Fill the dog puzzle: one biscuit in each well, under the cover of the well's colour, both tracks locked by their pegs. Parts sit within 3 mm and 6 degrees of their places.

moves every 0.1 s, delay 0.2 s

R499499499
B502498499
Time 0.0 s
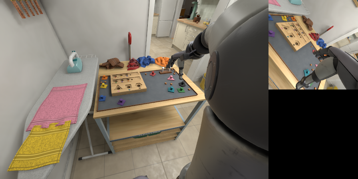C543 R544564348500600500468500595081t513490603i518589604m503590605r489590602e521509261 E481543

B507492498
B513483496
B520474494
R502502504 B527466492
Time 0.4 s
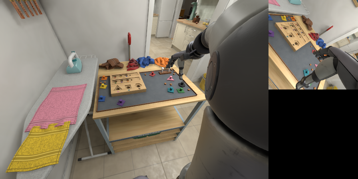C543 R544563348500600500468500595081t513490603i518589604m503590605r489590602e522509262 E481543

B533459490
B537453488
B540449487
B542446486
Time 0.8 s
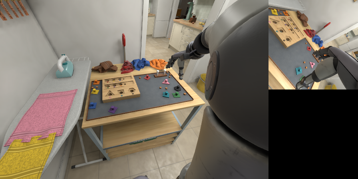C543 R544564348500600500468500595081t513490603i518589604m503590605r489590602e521509261 E481543

B543445486
B544444486
B543445487
B541448487
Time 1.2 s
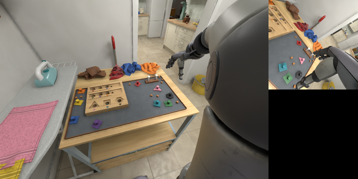C543 R544564348500600500468500595081t513490603i518589604m503590605r489590602e519509258 E481543

B538452488
B534457489
B529463491
B523471493
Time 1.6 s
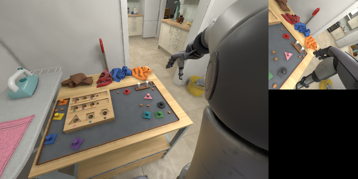C543 R544564348500600500468500595081t513490603i518589604m503590605r489590602e520509261 E481543

B516480495
B509488497
hold
hold
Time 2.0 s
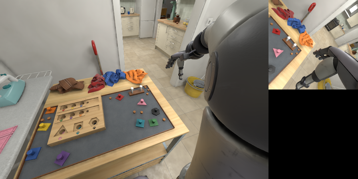C543 R543564347500600500468500595081t513490603i518589604m503590605r489590602e520509260 E481543

hold
hold
hold
hold
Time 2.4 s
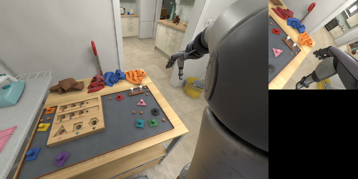C543 R544564348500600500468500595081t513490603i518589604m503590605r489590602e521509261 E481543

hold
hold
E503502
E515508
E527515
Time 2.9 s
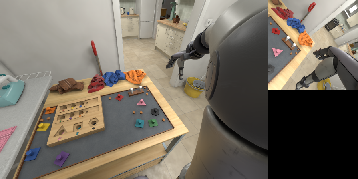C543 R544564348500600500468500595081t513490603i518589604m503590605r489590602e521509261 E481543

E529516
hold
hold
hold
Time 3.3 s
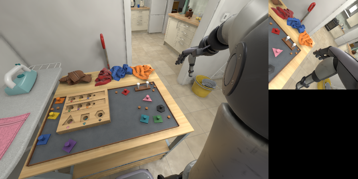C547 R556563343500600500478500597081t513490603i518589604m503590605r489590602e524508259 E487546

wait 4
Rm500499500
Ri498500500m500487500r500493501
Ri497500500m500460488r500468497
Ri496500500m501454471r501447475
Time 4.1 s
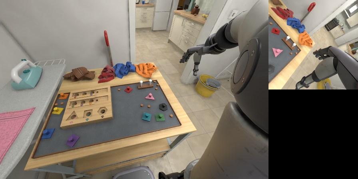C547 R557563342500600500479500598081t513490603i517589604m503586605r489589602e524508259 E488547

Ri497500500m502464460r502455458
Rm502484469r502477462
Ri499500500r501495479
hold
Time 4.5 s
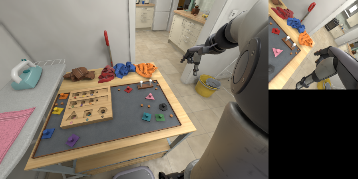C547 R557563342500600500479500598061t513490603i513589604m505538568r491534566e524508259 E488547

Rr500500495
R498500500m500500499r500500496
R495505502498497499500
R490514506495493499500e507502510
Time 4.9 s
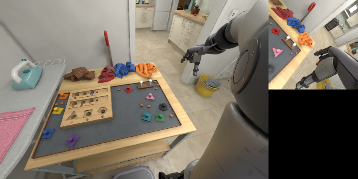C547 R557563342500600500479500598061t513489603i513589604m505536563r492534556e524508259 E488547

R482527511491487498500e512504519
R474538516487481497500e518506527
R467548518485475497500e523510535
R460555519484471497500e528514541
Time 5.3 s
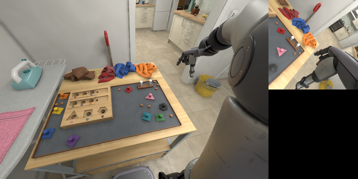C547 R551572346503599489464511593061t513489603i513589604m505536562r492533556e527509264 E488547

R456559519485467499500e532520545
R453558518487465501500e536527547
R453555518490464503500e539533547
R456548519495466506500e541539545
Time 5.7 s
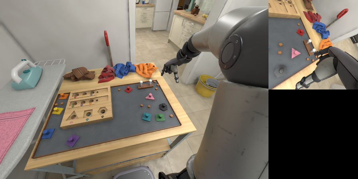C547 R539589351511596476437525573061t513489603i513589604m505536562r492533556e537515278 E488547

R463540521500469508500e543543541
R473532524504474510500e544547535
R485524527507480510500e543549528
R498517529510486510500e542548521
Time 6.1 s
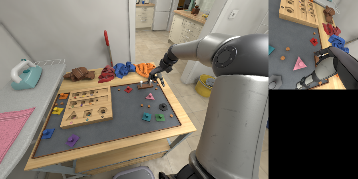C547 R526605359512597478411521541061t513489603i513589604m505536562r492533556e551529292 E488547

R510511530512492509500e540546514
R521508529512497508500e536542508
R529506526511501506500e532537503
R533504522510503504500e527531500
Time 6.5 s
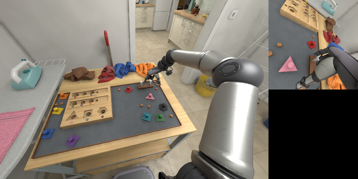C547 R529609370504599490406507534061t513489603i513589604m505536562r492533556e564544298 E488547

R531503517508504503500e521524499
R525502512506503502500e515518498
R516501506e509511498
R507500503502501500500e505506499
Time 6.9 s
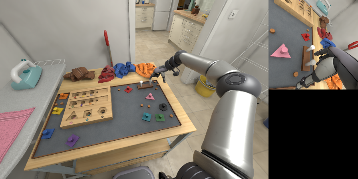C547 R538611375500600498407501538061t513489603i513589604m505536562r492533556e571553298 E488547

hold
hold
hold
hold
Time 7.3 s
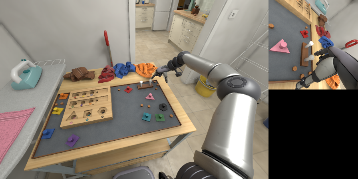C547 R540611377500600500408500539061t513489603i513589604m505536562r492533556e573555298 E488547

hold
R499499498
R498498497
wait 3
R497504501500510500500t500502500i500499500
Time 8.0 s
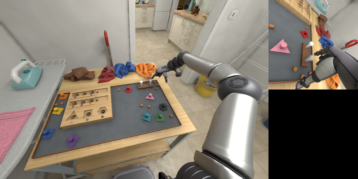C547 R540611376500600500408500539061t513489603i513589604m505536562r492533556e573554298 E488547

R496509502500520500500t500510501i500490501
R496515502500533500500t500514501i500489501
R497519500500541500500t500515501i500485501
R497520499500545500500t500513500i500486500
R497521499500547500500t500512500i500487500
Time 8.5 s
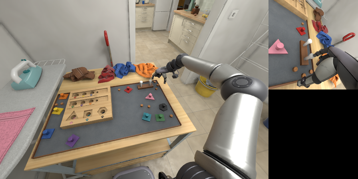C547 R539614377500600500420500559045t513500604i513579605m505536562r492533556e574550295 E488547

R498521499500547500500t500507500
R500522500501546500500t500510499i500491499m500500499r500500499
R501519500501536500500t499500500i500497500m499500500r500501500
R502515500501524500500t500502500i500498500m500500501
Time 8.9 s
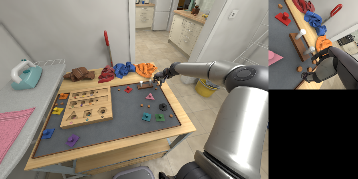C547 R538622377500600499461501592025t513513605i513564605m505536562r492533556e561538296 E488547

R501510500501512500500t500506499i500494499m500501500
Rt502521495i502480495m500500498r500500498
Rt500504500i500497500m500500499r500499500
Rt500495501i499507501m500500501
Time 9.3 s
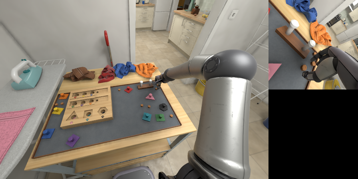C547 R539627377500600500487500599016t513519604i513558604m505537562r492534556e550535298 E488547

Rr500500501
Ri499507501
R500502499501500500500t500505501i500498501
R500508498503500500500t500506500
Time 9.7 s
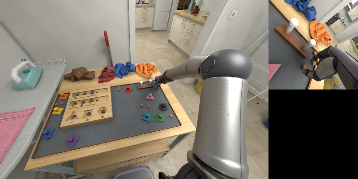C547 R539627377500600500488500599017t513519604i513560605m505537562r492534556e550535298 E488547

R500513498t500506500i500495500
R500514499t500506500i500494500
R499510499t500504500i500494500
Rt500504500i501494500
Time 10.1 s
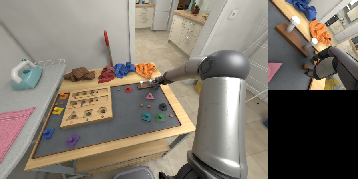C547 R539630377500600502488498599010t513524604i513557606m505537563r492534556e549536299 E488547

R499501499t500501499i500498499
Rt500505498i501495498m500500499r500500499
Rm500500497r500500497
Rt500505499
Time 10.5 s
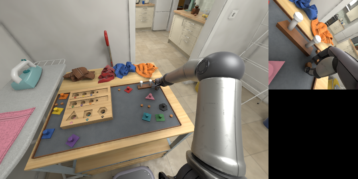C547 R539632377500600503488497599006t513526605i513553606m505537563r492534556e549537300 E488547

Rm500500497
Rm500500497r500500498
Rr500501498
hold
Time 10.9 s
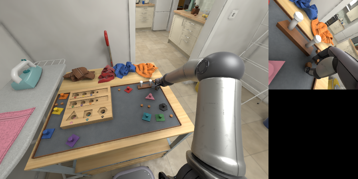C547 R539633377500600503488497599005t513527604i513553605m505537559r492534552e549537300 E488547

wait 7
Re497500500
R499499499501499500500e496499500
Re496499501
Re496500502
